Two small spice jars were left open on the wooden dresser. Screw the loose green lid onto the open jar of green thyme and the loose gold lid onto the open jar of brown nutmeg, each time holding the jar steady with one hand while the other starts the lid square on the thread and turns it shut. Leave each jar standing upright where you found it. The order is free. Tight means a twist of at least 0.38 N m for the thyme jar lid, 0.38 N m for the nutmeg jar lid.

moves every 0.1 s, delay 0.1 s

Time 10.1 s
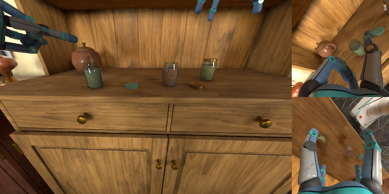C525 R552477329500600501400500500126t500427623i572500623m500572623r428500623e604449287 L442496319531528591595499468093t500576622i483500576m500470623r511500596e368444246 E499525

R500520499e500527505 L500526501498500500500e500524504
R500520499e500528505 L500526501498500500500e499524504
R500520499e500528505 L500527501498500500500e500524505
R500520499e500529506 L500528501e500525506
R500520499e500529506 L500528502498500500500e500525506
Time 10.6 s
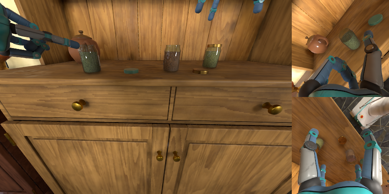C525 R552477329500600501400500500126t500427623i572500623m500572623r428500623e604452289 L442499320531531590595498468093t500576622i483500576m500470623r511500596e368445249 E499525

R500520499500499500500e500528506 L500528501e500525506
R500517499e500524505 L501525501498500500500e499525504
R500511499e500517503 L501518501e497522502
R500506498e500511502 L500511500e498513501
L499509501499500500500r508500484
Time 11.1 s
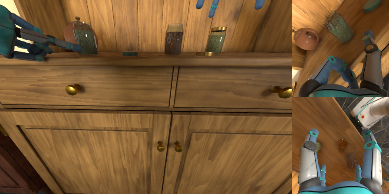C525 R552474329500600501400500499126t500427623i572500623m500572623r428500623e604453292 L442500320531533589595497468093t500576622i483500576m500470623r512500596e367446250 E499525

Lr508500484
hold
hold
E500499
Lr507500484 E499485
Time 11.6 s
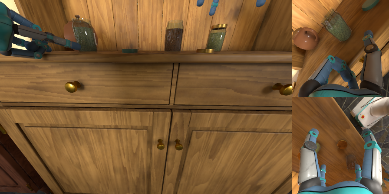C525 R552474328500600501400500499126t500427623i572500623m500572623r428500623e604453292 L442499320531534589595497468093t500576622i484500576m500470623r513500595e367445250 E499525

E497459
E494429
E493412
E493417
E495443
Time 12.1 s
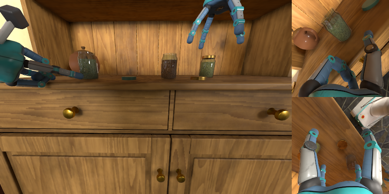C511 R550480329500600501400500497126t500427623i572500623m500572623r428500623e603459294 L440505319529534589595497470093t500576622i484500576m500470623r514500595e366451248 E498511

hold
hold
hold
hold
hold
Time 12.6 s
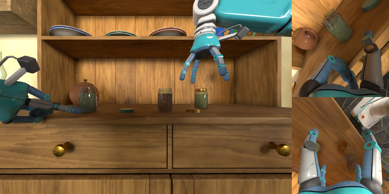C500 R548485331500600501400500496126t500427623i572500623m500572623r428500623e602464297 L439510319528534590596497471093t500576622i484500576m500470623r514500595e366456246 E497500

hold
R489499502500501500500t500503500i497500500m500497500r503500500e494494501
R478497503500503500500t500512500i489500500m500489500r511500500e485486503
R466496505499509499500i488500500m500488500r512500500e474478504 L499506503500500499500
R458496506499516499500t500510499i489500499m500489499r511500499e466472503
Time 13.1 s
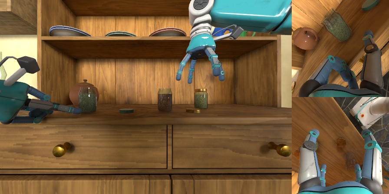C500 R543484332500600501400500498124t500431624i569500624m500569624r431500624e599461297 L439510319528534590596497471093t500576622i484500576m500470623r514500595e366456246 E497500

R452497507500523500500t500507499i490500499m500490499r510500499e461473502
R449498507501529500500t500506500i489500500m500489500r511500500e455479503
R448500507501532500500t500505500i488500500m500488500r512500500e452489504
R449503506500534500500t500505500i495500500m500495500r505500500e451496503
R450508504500533500500t500507500i495500500m500495500r505500500e452500501
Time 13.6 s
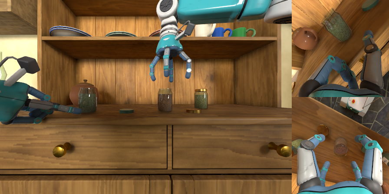C500 R518483335500600500409500541093t500445623i551500623m500551623r449500623e576449299 L439510319528534590596497471093t500576622i484500576m500470623r514500595e366456246 E497500

R451512502501530500500t500508500i496500500m500496500r504500500
R453519500501524500500t500501501i493500500m500493500r507500500
R459525499500517500500t500513499i474500495m500474495r526500495
R467528498500510501500t500502500i499500500m500499500r501500500
R475526497i500500501m500500501r500500501
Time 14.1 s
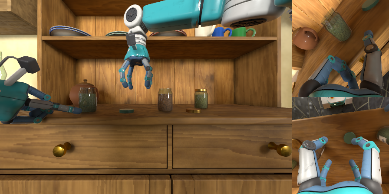C500 R492492335501600499440501580075t500453624i540500623m500540623r460500623e551452299 L439510319528534590596497471093t500576622i484500576m500470623r514500595e366456246 E497500

R485521498t500497500i512500502m500512502r488500502
R493515499500500500500
R497509500
R498505501
R499502501
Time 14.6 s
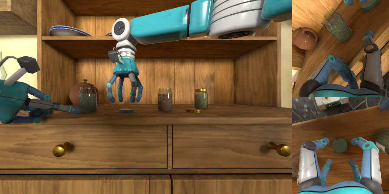C500 R484502334500600500443500582076t500455623i544500623m500544624r456500623e546458299 L439510319528534590596497471093t500576622i484500576m500470623r514500595e366456246 E497500

hold
hold
hold
hold
hold
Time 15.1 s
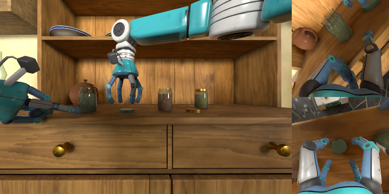C500 R484503334500600500443500582076t500455623i544500623m500544623r456500623e546458299 L439510319528534590596497471093t500576622i484500576m500470623r514500595e366456246 E497500

hold
R500499501
hold
hold
hold
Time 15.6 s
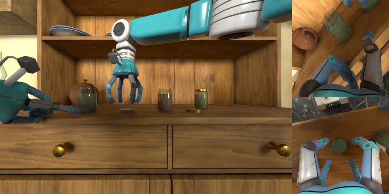C500 R484502334500600500443500582076t500455623i544500623m500544623r456500623e546458299 L439510319528534590596497471093t500576622i484500576m500470623r514500595e366456246 E497500

R500506500
R501512500e504503502
R502514500e505502502
R501513499e503504503
R501511500
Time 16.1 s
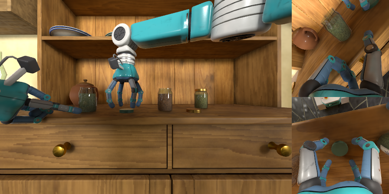C500 R484507334500600500443500582076t500455623i544500623m500544623r456500623e547459300 L439510319528534590596497471093t500576622i484500576m500470623r514500595e366456246 E497500

R500507501
hold
hold
Rt500504500i496500500m500496500r504500500 L501497507502499499500
Rt500512500i488500500m500488500r512500500 L505490514504499499500e509491511
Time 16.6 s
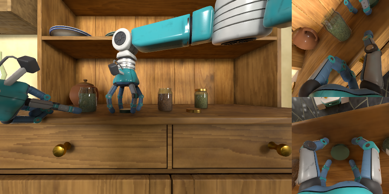C500 R484510334500600500443500582076t500455623i544500623m500544623r456500623e548460301 L439510319528534590596497471093t500576622i484500576m500470623r514500595e366456246 E497500

Rt500512500 L508489524508500500500e518487521
Rt500512500i488500500m500488500r512500500 L509495530510499500500e524489529
Rt500512500i487500500m500487500r513500500 L510501533e526492530
Rt500504499i493500498m500493498r507500498 L510502529503500500500
Rt500516494i476500490m500476490r524500490 L508502523
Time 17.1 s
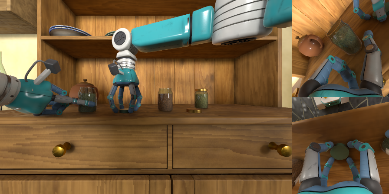C500 R484510334500600500443500582048t500470623i531500624m500532624r469500624e548460300 L443506330528525593596499472093t500576622i483500576m500470623r513500596e375450256 E497500

Rt500528484i461500475m500461475r539500475 L506502516
Rt500535477i454500464m500454465r546500464 L503502508
Rt500533478i455500465m500455466r545500465 Lr508500484
Rt500533479i456500466m500456467
Rr544500466
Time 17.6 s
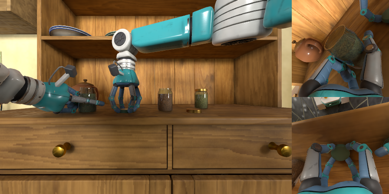C500 R484510334500600500443500582039t500474622i526500622m500527622r473500622e548461300 L446506338528524593596500471093t500576622i483500576m500470623r513500596e380449261 E497500

hold
hold
hold
R500499499
hold
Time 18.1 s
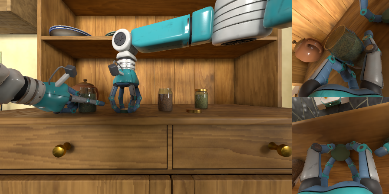C500 R484510334500600500443500582039t500474622i526500622m500527622r473500622e548461300 L446506338528524593596500471093t500576622i483500576m500470623r513500596e380449261 E497500

hold
hold
Lt500489502m500509502
Lt500480504m500514498r508500483
Lt500480504m500515498
